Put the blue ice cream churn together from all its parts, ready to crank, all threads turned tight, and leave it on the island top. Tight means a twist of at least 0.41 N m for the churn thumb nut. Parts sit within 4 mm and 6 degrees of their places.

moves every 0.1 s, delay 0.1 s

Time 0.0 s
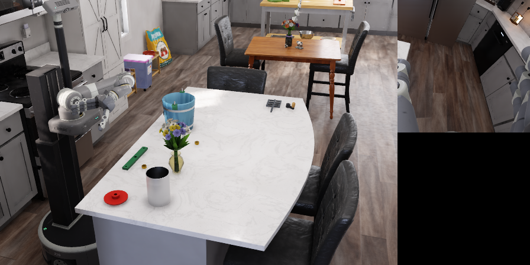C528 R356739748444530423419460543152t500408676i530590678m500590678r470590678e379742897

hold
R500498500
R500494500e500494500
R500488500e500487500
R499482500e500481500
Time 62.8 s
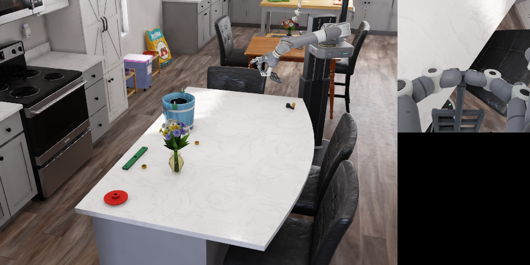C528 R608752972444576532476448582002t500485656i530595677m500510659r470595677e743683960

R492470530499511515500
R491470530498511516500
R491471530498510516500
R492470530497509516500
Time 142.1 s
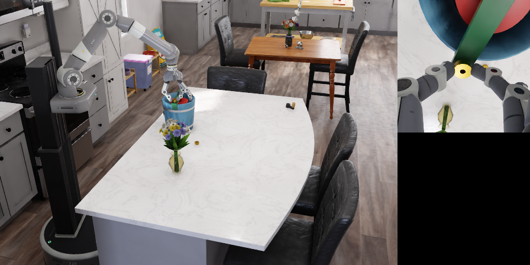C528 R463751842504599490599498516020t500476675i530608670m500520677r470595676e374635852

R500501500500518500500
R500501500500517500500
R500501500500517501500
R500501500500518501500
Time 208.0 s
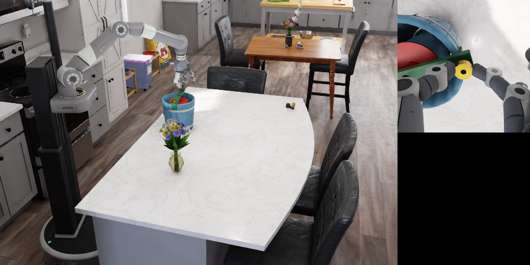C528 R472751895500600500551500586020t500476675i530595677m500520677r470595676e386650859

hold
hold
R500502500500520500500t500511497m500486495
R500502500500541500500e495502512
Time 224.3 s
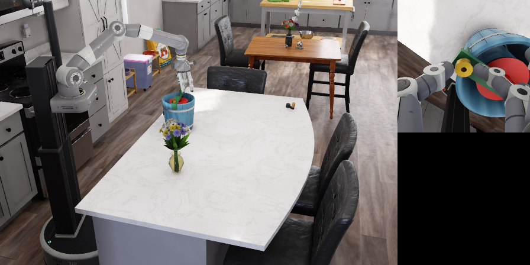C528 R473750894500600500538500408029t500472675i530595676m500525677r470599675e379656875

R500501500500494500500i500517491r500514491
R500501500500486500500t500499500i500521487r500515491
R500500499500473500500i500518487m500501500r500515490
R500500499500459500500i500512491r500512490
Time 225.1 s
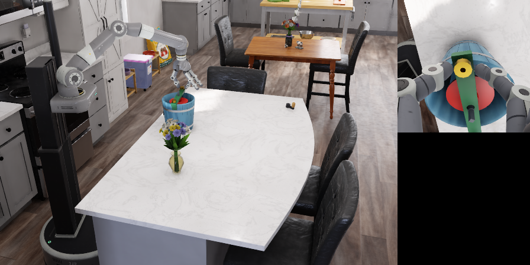C528 R473751895500600500598500480032t500471676i530620661m500527678r470619662e382652867

R500500500500451500500i500503497r500505496
R500500500500451500500i500505496r500507494
R500499500500451500500i500505496
R500499499500451500500
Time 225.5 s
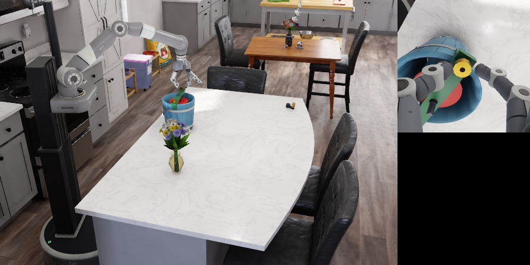C528 R473751895501600500585499552032t500471676i530622660m500527678r470623659e384651862

R500500499500451501500i500503497
R500500500500451501500
R500500500500451500500e504499491
R499500500500451500500t500501500m500499500
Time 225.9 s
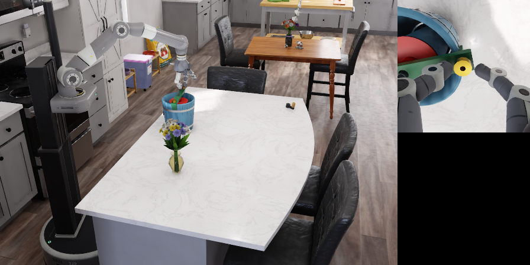C528 R473751894500600500526500597032t500471676i530624657m500527678r470624658e387650857

R499500500500451500500t500504500m500496500
R501500500500451500500
R500500499500460500500t500504500m500496500
R500500499500473500500t500504500m500496500
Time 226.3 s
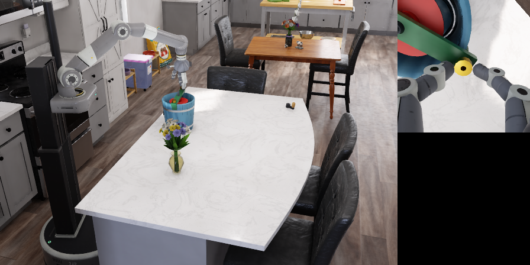C528 R473751894500600500457500590025t500475675i530625657m500524678r470624658e389650852

R500500500500485500500t500504500m500501500
R500500500500494500500t500501500
R500500500500513500500t500502499i500499501m500495498
R499500501500536500500t500505498i500493506m500488497r500497503
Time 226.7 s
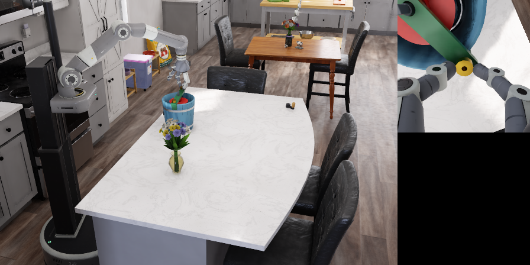C528 R473751894500600500452500588024t500477676i530624657m500524678r470624658e389650852

R499500501500549500500t500508497m500484495r500492506
R500499500500552500500t500509497i500492506m500487496r500490508e494500514
R500500500501553500500t500510497i500492506r500492506
R500500500500554500500i500492506r500492506
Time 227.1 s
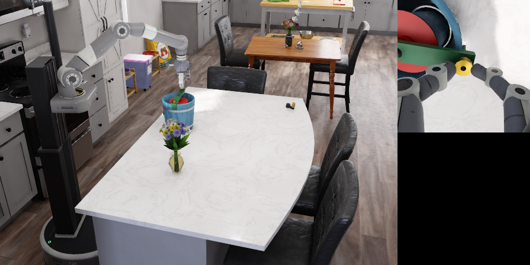C528 R473751894500600500527500596021t500476675i530615665m500520677r470615665e387650857

R499499500500554500500i500492505m500488496r500492505
R500500500500554500500i500492505r500492505
R500500501500554500500i500492505r500492505
R500500501500554500500i500492505r500492504
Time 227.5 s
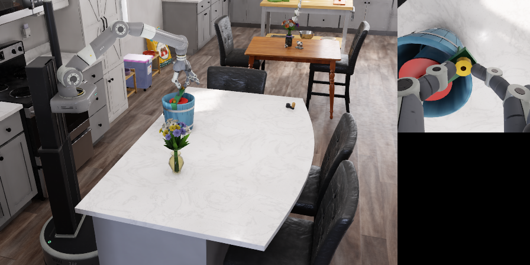C528 R473751894500600500589500545020t500477675i530605671m500521677r470605672e384651863

R500500501500554500500t500509497i500492504e492504516
R500500501500554499500
R500500501500554499500i500496502r500495502
R500500501500554500500i500496501
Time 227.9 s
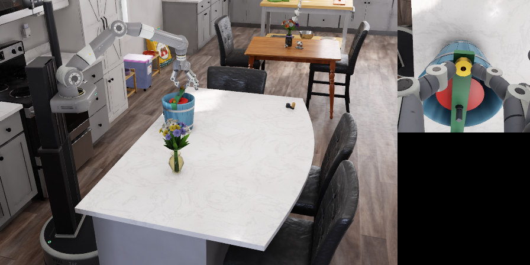C528 R473751894500600500593500464020t500477675i530597675m500521678r470598675e381653869

R501500501500554500500t500505498i500499500m500494498r500499501
R501499501500554500500t500499500i500502499m500499500r500503499
R501500501500538499500t500498500m500501500
R501500501500508499500t500497500m500502500
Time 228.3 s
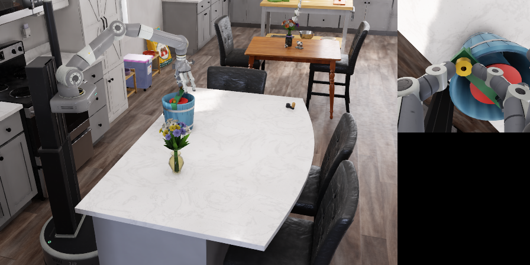C528 R473751894500600500545500411024t500476676i530598675m500523678r470598675e379656874

R500501500500480500500t500496500m500503499
R500500499500462500500
R500500499500453500500i500505498m500502500r500505497e504495490
R500500499500450500500i500515492r500515491
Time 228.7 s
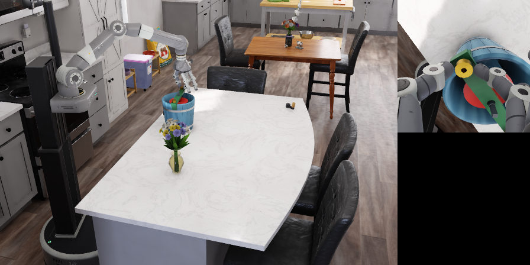C528 R473751894500600500582500442030t500472676i530600674m500525677r470600674e381654871

R500500500500450500500t500499500i500516490r500516490
R500499500500451500500i500514490m500501500r500516489
R500500499500451500500i500511491r500512491
R500500500500451500500i500509492r500509493
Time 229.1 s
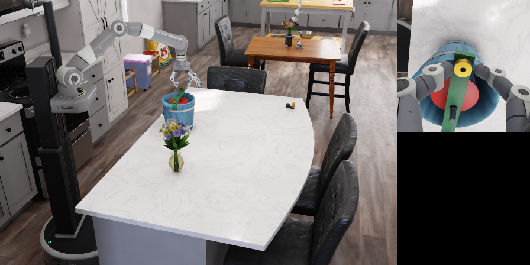C528 R473751894501600500599499515032t500471676i530618663m500526678r470619662e383651865

R500499500500451500500i500506495
R500499500500451500500i500504497r500502498
R500500499500451500500
R500500499500451500500r500501499e505500491
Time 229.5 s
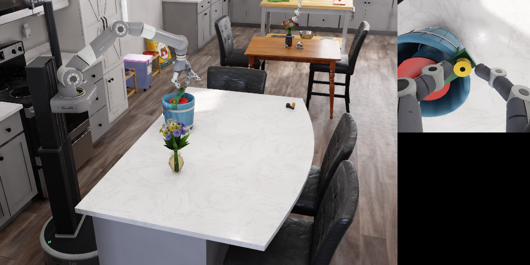C528 R473751895500600500562499579032t500471676i530625657m500527678r470622659e386650859

R500500500500451500500r500504497
R500500500500451500500
R500500499500451500500t500505500m500496500r500502498
R500500499500451500500
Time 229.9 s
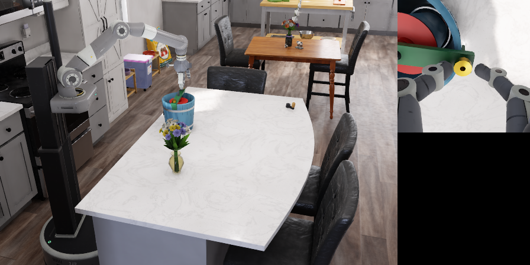C528 R473751894500600501491499600030t500472676i530625657m500526678r470625656e388650854

R500499500500458500500m500496500
R500499500500470500500t500505500m500496500
R500500500499482500500t500501500m500498500r500499501
R500501500499492500500t500504499i500497502m500493498r500496504
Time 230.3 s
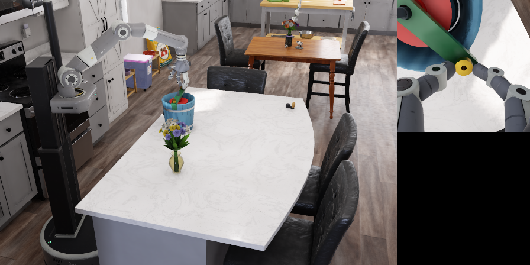C528 R473751894500600500445500583023t500476676i530625657m500523678r470625656e390650851

R499501500500497500500t500507497i500493506m500488495r500493506
R499500500t500508497i500493506m500486495r500493506
Rt500509497i500492506m500486496r500492506
Ri500492506r500492506
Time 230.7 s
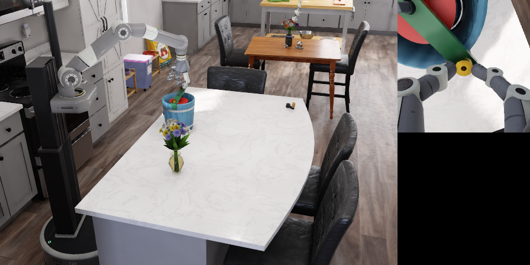C528 R473751895500600500443500582020t500477675i530617664m500521677r470617663e390650851

Ri500492506r500492506
R500500500500512500500i500492505r500492505
R500500499500531500500i500492505m500487495r500492505
R500500499500544500500i500493504r500493504
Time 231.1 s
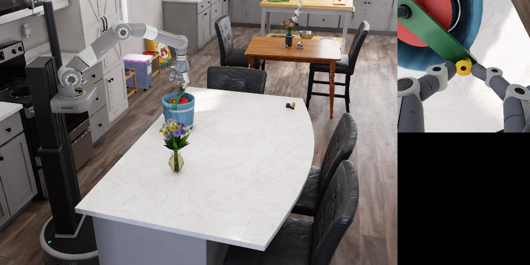C528 R473751894500600500462500593020t500477675i530606671m500521678r470607670e389650853

R500500500500549500500i500493504r500492504
R500500500500549500500e494500514
R499500500500548500500i500495502r500494503
R499500500500548500500r500494503
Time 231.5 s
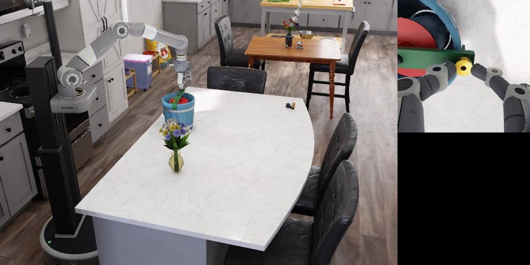C528 R473751894500600500535500594020t500477675i530599674m500521677r470599674e386650858

R500500500500549500500i500497501
R500500501500549500500i500497501r500497501
R499500501500549500500
R500500501500548500500
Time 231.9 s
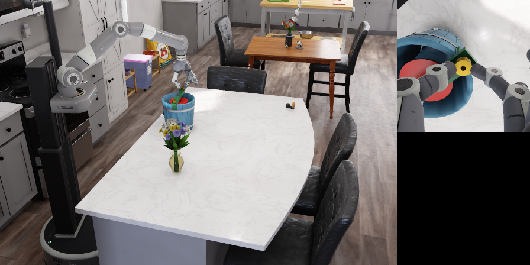C528 R473751894500600500590500545020t500477676i530596676m500520677r470594676e384651863

R500500501500548500500e493504514
R500500501500549499500
R500500501500549499500
R500500501500548500500
